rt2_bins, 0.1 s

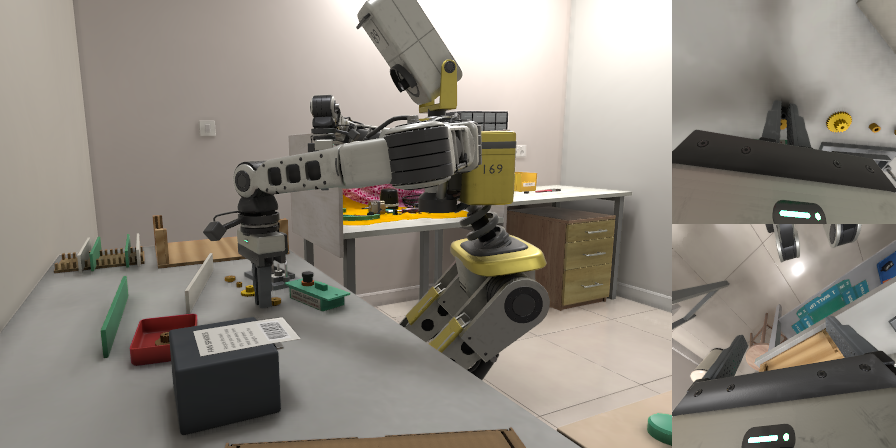R 309 -171 915, 0 0 -100, 0 100 0, 110. L 413 341 759, 0 0 -100, 48 -88 0, 10. Base. Camera 284 1124 1022, 0 -99 -17, -100 1 -2

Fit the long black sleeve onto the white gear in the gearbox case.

0 128 128 128 128 128 128 0 128 128 130 128 128 128 240 128 128 128
